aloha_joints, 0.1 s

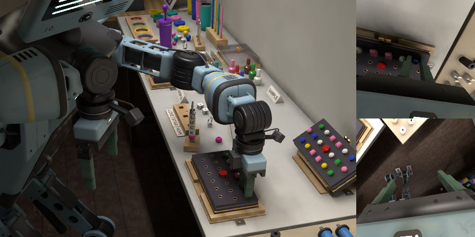R joints 24 118 34 131 -53 89 -129, 332 -314 260, 0 0 -100, 0 -100 0, 110. L joints 116 -7 -84 47 82 -91 81, 601 -53 54, 0 0 -100, 45 -89 0, 23. Torso joints 355. Base. Camera 670 -1060 827, -21 84 -50, 97 24 0
[2.016, -0.130, -1.467, 0.824, 1.428, -1.595, 1.416, 0.21, 0.414, 2.062, 0.594, 2.281, -0.918, 1.559, -2.255, 1.00, 0.355, 0.000, 0.000, 0.000]

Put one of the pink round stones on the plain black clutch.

[2.021, -0.130, -1.463, 0.824, 1.430, -1.601, 1.416, 0.26, 0.414, 2.062, 0.593, 2.281, -0.918, 1.559, -2.255, 1.00, 0.355, 0.000, 0.000, 0.000]
